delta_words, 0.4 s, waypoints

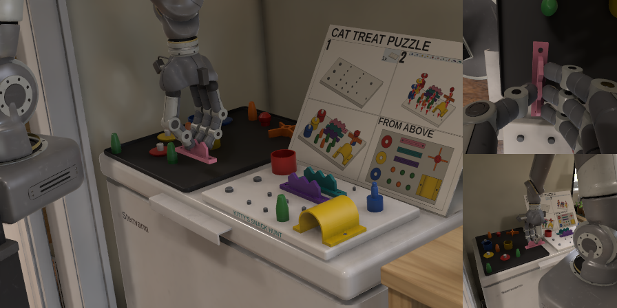R -124 504 1485, 0 100 0, 78 0 62, 3, tips 0 -14 176, 30 12 178, 0 12 178, -30 12 178. Base. Camera 591, -3 35 94, 100 9 0

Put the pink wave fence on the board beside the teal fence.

R right 70 up 41 near 37 tipaway 0 close 3t500503499i500498499m500498499r500498499 B500500500
